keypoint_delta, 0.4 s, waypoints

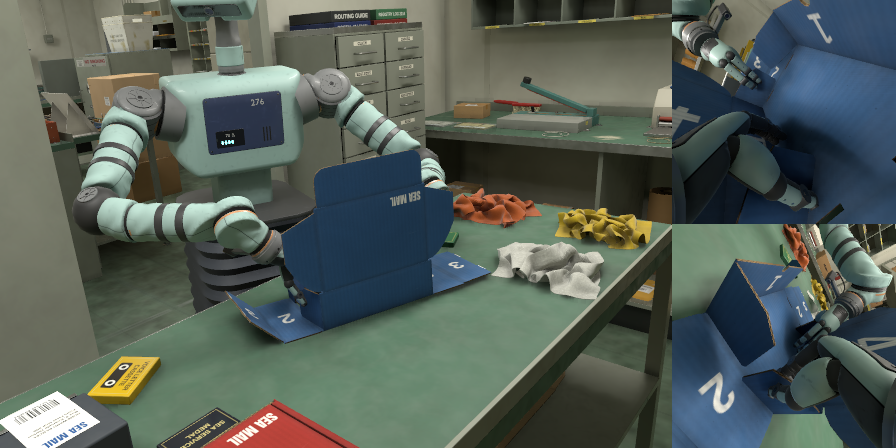R -85 465 956, 18 96 -19, 85 -6 52, 0, tips 12 32 104, 18 41 105, 4 43 104. L 88 489 1023, 11 97 -22, 86 1 50, 72, tips 13 2 105, 18 -80 105, 3 -85 105. Base. Camera 510, -2 32 95, 100 7 0

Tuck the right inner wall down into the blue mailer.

R500502500496500498503500503t504529484i497476485m500494497 L509499505485504522514501499t500503500i500511500m500510500 B500500500
